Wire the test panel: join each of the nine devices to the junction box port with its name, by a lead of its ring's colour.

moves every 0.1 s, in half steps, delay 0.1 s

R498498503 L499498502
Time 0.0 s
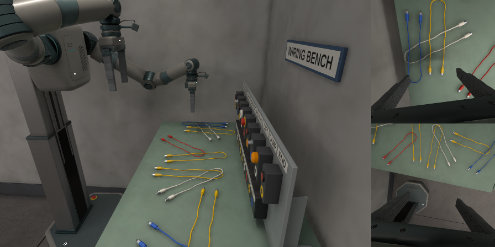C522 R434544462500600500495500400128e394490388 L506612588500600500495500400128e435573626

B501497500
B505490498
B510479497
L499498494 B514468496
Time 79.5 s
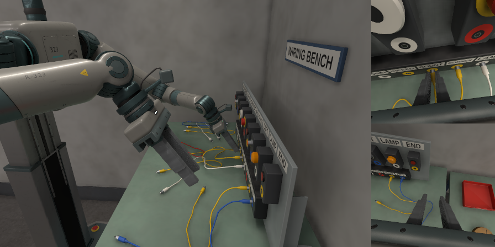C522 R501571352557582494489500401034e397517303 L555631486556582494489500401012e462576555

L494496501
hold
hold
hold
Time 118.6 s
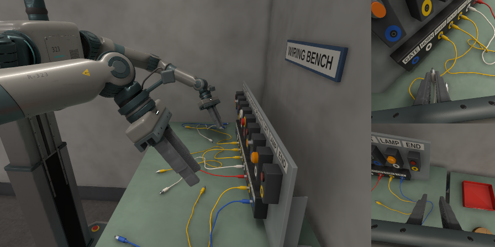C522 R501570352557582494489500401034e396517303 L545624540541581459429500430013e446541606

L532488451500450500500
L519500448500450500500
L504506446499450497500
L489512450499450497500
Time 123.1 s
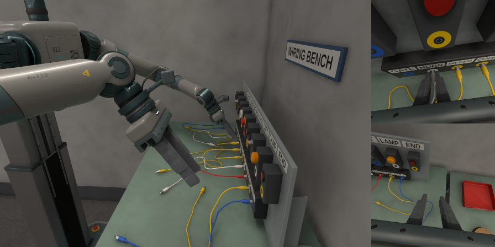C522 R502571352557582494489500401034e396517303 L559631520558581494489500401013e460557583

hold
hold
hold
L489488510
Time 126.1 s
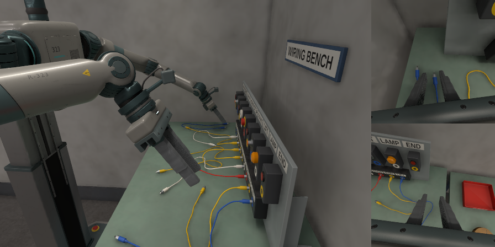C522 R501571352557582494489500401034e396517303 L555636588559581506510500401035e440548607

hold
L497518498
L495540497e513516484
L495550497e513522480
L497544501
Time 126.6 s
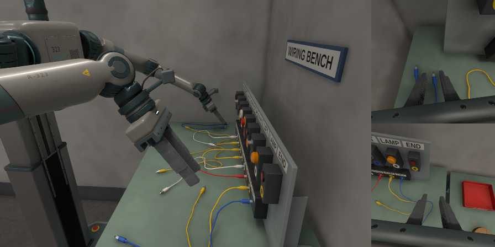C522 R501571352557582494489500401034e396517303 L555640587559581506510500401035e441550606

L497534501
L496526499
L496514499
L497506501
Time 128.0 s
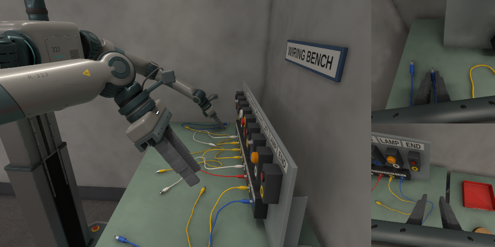C522 R502571352557582494489500401034e396517303 L554644587559581506510500401012e441552605

L461426465500506500500
L458422439500510500500
L462426416500512500500
L469440397499514502500
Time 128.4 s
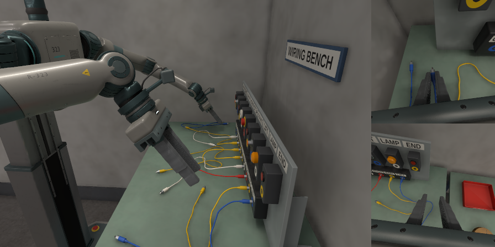C522 R501570352557582494489500401034e396517303 L547632578559581504506500400012e436546611

L480454384499516502500e521494490
L491470378499516502500
L501480374500516500500
L512494379500514500500
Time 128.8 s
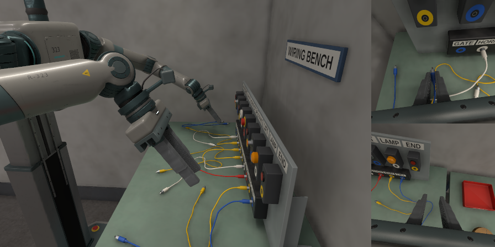C522 R502571352557582494489500401034e396517303 L545626558558581498497500400012e440546608

L523506388500514500500
L532516411500512500500
L536522433498508499500
L534522458
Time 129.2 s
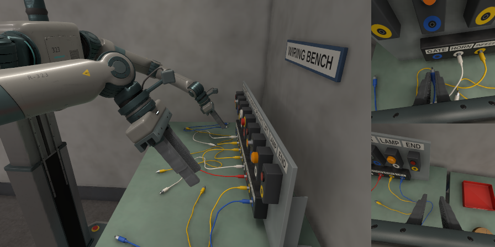C522 R502571352557582494489500401034e396517303 L551628541558581494490500401012e448552599

L531520475
L521512490
hold
hold
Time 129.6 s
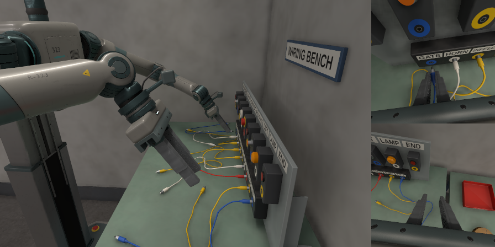C522 R502571352557582494489500401034e396517303 L555631538558581493489500401012e451554595

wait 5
L496498502
hold
hold
hold
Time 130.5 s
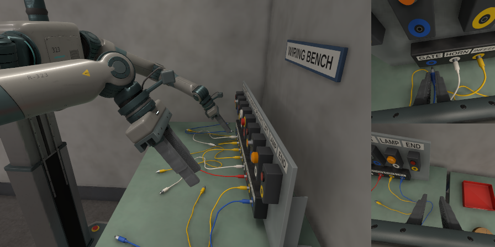C522 R501571352557582494489500401034e396517303 L555631538558581493489500401012e451554595

L510498499e515494488
L521500497
L527498496
L524498496
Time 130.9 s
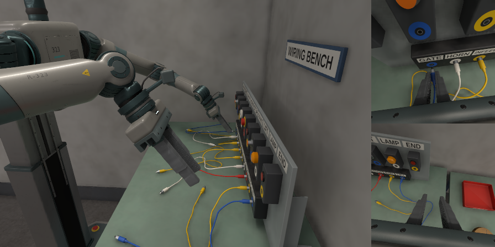C522 R501571352557582494489500401034e396517303 L558631538558581493489500401012e453554593

L523498498
L525498497
L530498498
L533496497
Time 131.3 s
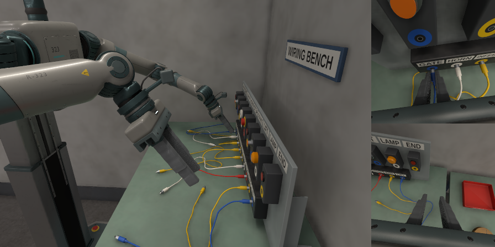C522 R501570352557582494489500401034e396517303 L560631538557582493489500401012e455554591

L533496497501500496500
L527496499
hold
hold
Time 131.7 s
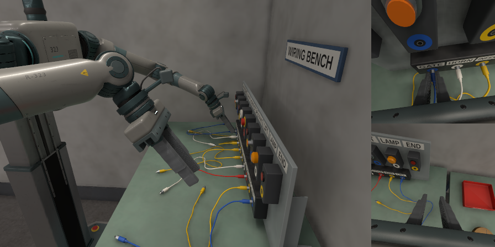C522 R501570352557582494489500401034e397517303 L561631538556583494489500401012e457553589

L509496501
L497496501
L494496501
hold
hold
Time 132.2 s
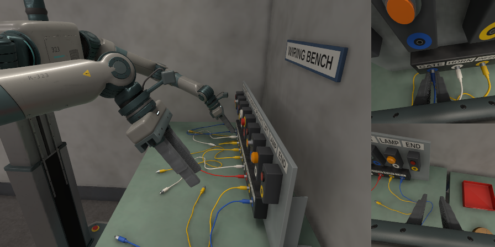C522 R502571352557582494489500401034e396517303 L561631538558581494489500401012e455554591

hold
hold
hold
L498496499500500500522
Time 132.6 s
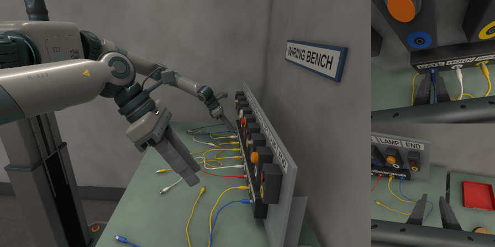C522 R502571352557582494489500401034e396517303 L561631538558581494489500401012e455554591

hold
hold
L496498502
R501506517500498500500 L488486504
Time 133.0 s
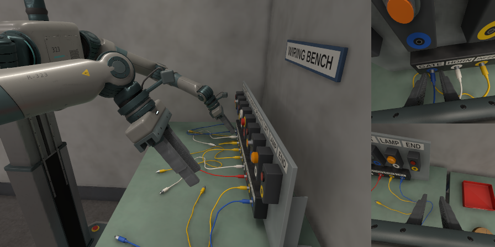C522 R501570352557582494489500401034e396517303 L561631538558581494489500401034e455554591

R505520544500496500500 L472462506
R510534573500486500500 L455434511
R512546596500474500500e555524522 L441412514
R514552607500462500500e553524520 L433398519
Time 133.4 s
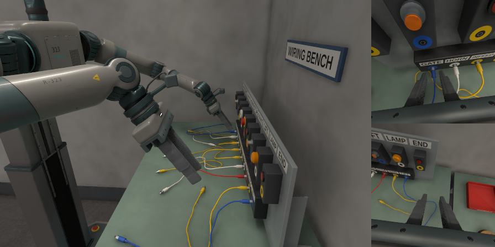C522 R503576362557582498496500400034e402520305 L555622539558581494489500401034e451550597

R512556613501456498500e554526523 L429390521e466440559
R512558613501454498500 L428388522499502502500
R512560610501452498500 L428386522
R512562610501452498500 L430388524
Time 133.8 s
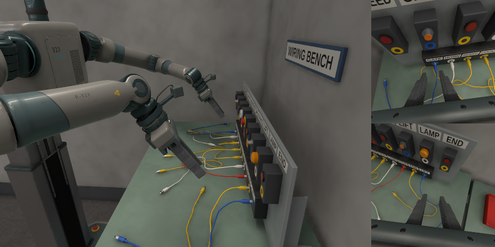C522 R506586381556582513522500403034e411524309 L543603543558581494489500401034e444539608

R512564610501452498500 L430388524501500503500
R510564609501454498500 L431388525
R510566606501454498500e561532542 L433386526
R509570604500454500500 L436394525
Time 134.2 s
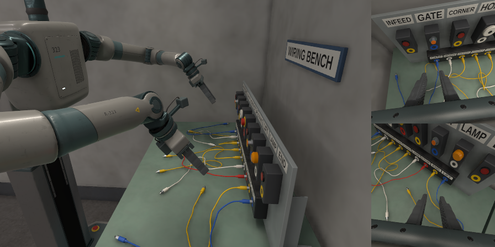C522 R508597400551581528549500413034e420531316 L532584547558581494489500401034e437530616

R508570601500454500500 L443404522
R508574598501454498500 L456430517
R507576595501454498500 L475460510
R505582591501454498500 L489482502
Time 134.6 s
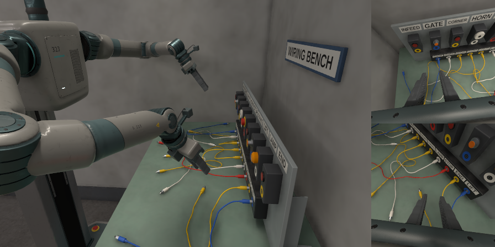C522 R510610417541581541571500429034e431537324 L524571550558581494489500401034e431523620

R504586586501454498500 L496494499499500502500
R503588576501456498500
R501584560501458498500
R499576542501468498500e537530550
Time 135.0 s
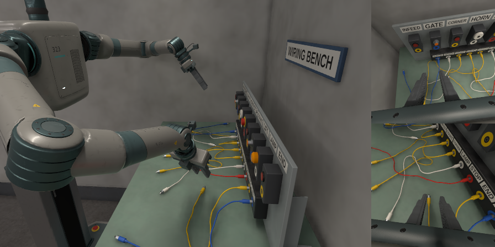C522 R511626431529581551587500451034e440543335 L524571550557582493489500401034e431523620

R499564523500480500500
R498546511
hold
hold
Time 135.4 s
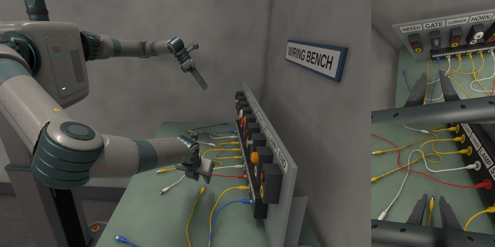C522 R511635434524581553591500459034e443547339 L523571550557582493489500401034e431523620

hold
hold
L498498499
hold
R498500496 L499496497
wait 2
